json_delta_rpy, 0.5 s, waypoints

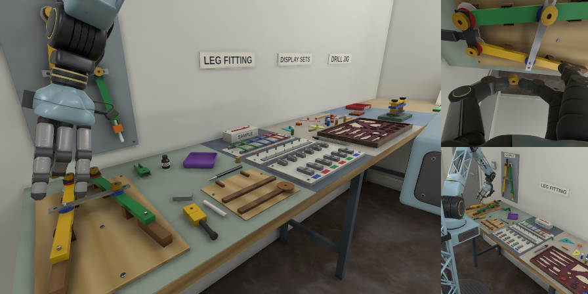R 690 502 111, 2 34 -94, -100 3 -1, 16, tips 0 -22 158, 30 95 176, 0 17 160, -30 95 176. Camera 140 532 297, 71 -63 -33, -67 -74 -4

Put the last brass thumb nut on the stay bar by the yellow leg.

{"arm": {"position": {"x": -36.7, "y": -1.8, "z": -8.0}, "rotation": {"roll": 0.0, "pitch": 0.7, "yaw": 17.3}, "grip": 0.01, "thumb": {"thumb_x": 0.0, "thumb_y": 4.1, "thumb_z": -2.2}, "index": {"index_x": 0.0, "index_y": 0.7, "index_z": 0.0}, "middle": {"middle_x": 0.0, "middle_y": -7.2, "middle_z": -3.5}, "ring": {"ring_x": 0.0, "ring_y": -0.4, "ring_z": 0.2}}}
